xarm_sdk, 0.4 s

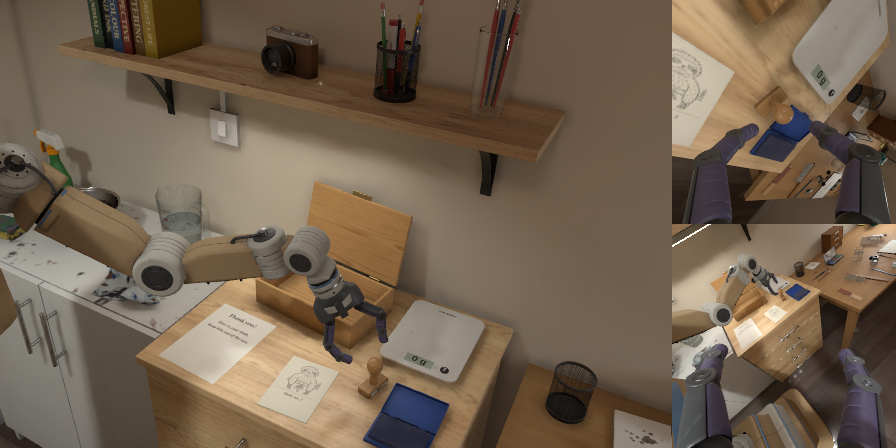R 336 -22 372, 35 76 -54, 74 -58 -34, 126, tips 0 -74 146, 0 74 147. L 585 542 107, 43 20 -88, 62 65 44, 59, tips 0 38 146, 0 -38 146. Camera 935 -263 889, -40 76 -51, 88 48 3
right.set_servo_cartesian([335.6, -22.2, 371.7, -147.6, -49.9, 26.0])
right.set_gripper_position(850)
right.move_thumb(0.0, -74.4, 146.1)
right.move_index(0.0, 73.6, 146.7)
left.set_servo_cartesian([584.6, 542.3, 107.3, 153.3, 8.8, 132.2])
left.set_gripper_position(399)
left.move_thumb(0.0, 38.2, 146.1)
left.move_index(0.0, -37.6, 146.5)

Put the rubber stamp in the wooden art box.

right.set_servo_cartesian([335.7, -22.4, 371.5, -147.6, -50.0, 25.9])
left.set_servo_cartesian([585.9, 543.5, 105.2, 153.0, 8.9, 132.2])
left.set_gripper_position(403)
left.move_thumb(0.0, 38.4, 146.1)
left.move_index(0.0, -37.9, 146.5)
